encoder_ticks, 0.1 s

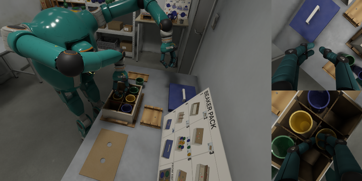R joints 99 21 -89 100 -107 93 42, 408 6 75, 27 -28 -92, -53 -84 10, 2, tips 0 -10 145, 12 10 146, -12 10 146. L joints 106 77 -101 96 -81 57 -83, 558 308 184, 30 -8 -95, -52 -85 -9, 12, tips 0 15 146, 12 -14 146, -12 -14 147. Torso joints 474. Base. Camera 792 -452 645, -39 63 -67, 83 55 3
3170,2292,1032,3182,834,3106,2522,2,0,-10,145,12,10,146,-12,10,146,3259,2925,901,3139,1123,2701,1106,12,0,15,146,12,-14,146,-12,-14,147,474,0,0,2048

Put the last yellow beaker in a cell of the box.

3170,2292,1032,3182,833,3105,2522,7,0,-13,145,12,13,146,-12,12,146,3259,2925,901,3139,1123,2701,1107,12,0,15,146,12,-14,146,-12,-14,147,474,0,0,2048
